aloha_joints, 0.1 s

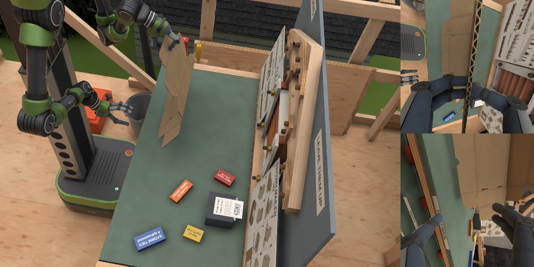R joints -87 -39 107 -37 -70 100, 283 -123 114, 97 0 -26, 26 -1 97, 90, tips 0 -54 145, 12 53 147, -12 53 147. L joints -46 10 137 -41 -94 -156, 452 -2 439, 37 1 -93, 93 3 37, 0, tips 0 8 129, 12 -7 129, -12 -7 129. Torso joints 835. Base. Camera 703 -1162 1472, -5 60 -80, 98 16 6
[-0.796, 0.167, 2.397, -0.713, -1.642, -2.724, 0.00, 0.000, 0.008, 0.129, 0.012, -0.007, 0.129, -0.012, -0.007, 0.129, -1.512, -0.679, 1.873, -0.651, -1.229, 1.751, 0.71, 0.000, -0.054, 0.145, 0.012, 0.053, 0.147, -0.012, 0.053, 0.147, 0.835, 0.000, 0.000, 0.000]

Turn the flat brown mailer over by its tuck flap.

[-0.800, 0.151, 2.429, -0.705, -1.606, -2.750, 0.00, 0.000, -0.003, 0.122, 0.012, 0.002, 0.124, -0.012, 0.001, 0.125, -1.514, -0.679, 1.873, -0.652, -1.229, 1.753, 0.71, 0.000, -0.055, 0.145, 0.012, 0.054, 0.147, -0.012, 0.054, 0.146, 0.835, 0.000, 0.000, 0.000]
